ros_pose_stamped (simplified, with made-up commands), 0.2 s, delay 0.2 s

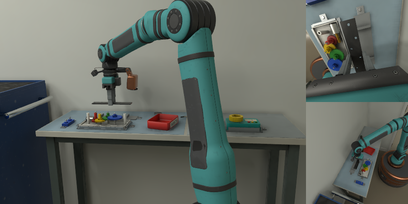R 567 428 91, 0 0 -100, 100 -6 0, 33. Camera -713 104 379, 97 10 -22, 10 -100 -2
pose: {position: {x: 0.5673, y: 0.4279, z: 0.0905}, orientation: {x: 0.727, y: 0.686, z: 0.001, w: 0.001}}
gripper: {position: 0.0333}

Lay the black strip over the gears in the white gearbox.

pose: {position: {x: 0.4856, y: 0.4326, z: 0.0873}, orientation: {x: 0.727, y: 0.687, z: 0.000, w: -0.001}}
gripper: {position: 0.0004}
